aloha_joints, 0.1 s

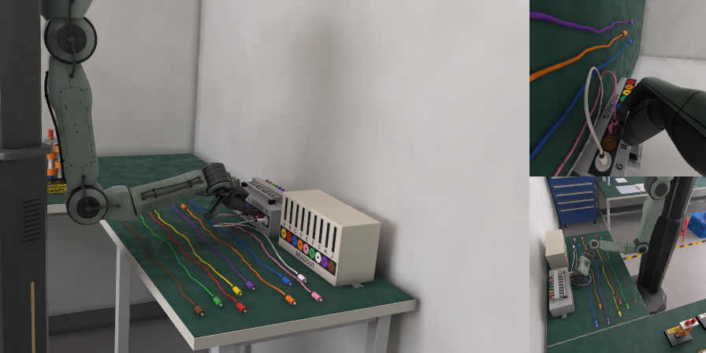R joints 34 0 105 47 -65 -120, 606 -184 51, 71 -38 -59, 46 89 -1, 0, tips 12 45 147, 23 67 150, 8 54 76, -14 52 67. Torso joints 640. Base. Camera -917 -1265 663, 80 54 -26, 58 -81 8
[0.590, 0.006, 1.838, 0.826, -1.127, -2.100, 0.00, 0.012, 0.045, 0.147, 0.023, 0.067, 0.150, 0.008, 0.054, 0.076, -0.014, 0.052, 0.067, 0.640, 0.000, 0.000, 0.000]

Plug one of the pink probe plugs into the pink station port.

[0.591, 0.003, 1.841, 0.827, -1.131, -2.100, 0.00, 0.013, 0.048, 0.146, 0.023, 0.063, 0.148, 0.008, 0.054, 0.075, -0.014, 0.051, 0.067, 0.640, 0.000, 0.000, 0.000]
